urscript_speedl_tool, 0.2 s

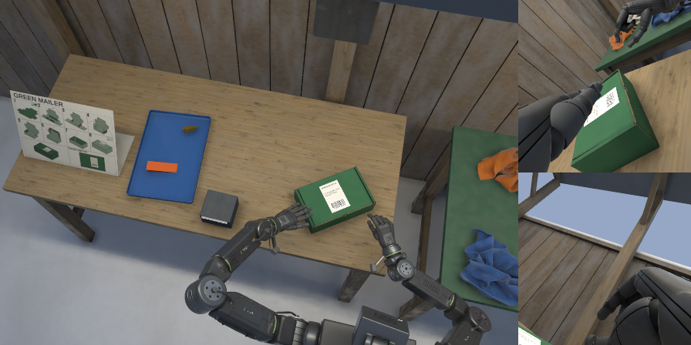R 348 1637 590, -38 46 80, -9 -88 46, 10, tips 13 23 104, 13 55 105, 6 37 62, -8 34 55, -18 33 50. L 75 1649 568, 18 98 12, -81 22 -54, 25, tips 46 -87 62, 22 -121 82, 4 -129 86, -14 -121 84, -33 -103 71. Base. Camera 2594, -2 90 43, 100 2 0

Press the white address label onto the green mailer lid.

speedl(in_tool([-0.004, -0.001, 0.005, 0.00, 0.00, 0.00]), a=5) # right
rq_move(224) # right
set_thumb([0.000, 0.000, 0.000]) # right
set_index([0.000, 0.000, 0.000]) # right
set_middle([0.000, 0.000, 0.000]) # right
set_ring([0.000, 0.000, 0.000]) # right
set_little([0.000, 0.000, 0.000]) # right
speedl(in_tool([-0.004, -0.002, 0.002, 0.00, 0.00, 0.00]), a=5) # left
rq_move(175) # left
set_thumb([0.000, 0.000, 0.000]) # left
set_index([0.000, 0.000, 0.000]) # left
set_middle([0.000, 0.000, 0.000]) # left
set_ring([0.000, 0.000, 0.000]) # left
set_little([0.000, 0.000, 0.000]) # left
set_base([0.001, -0.001, 0.00])
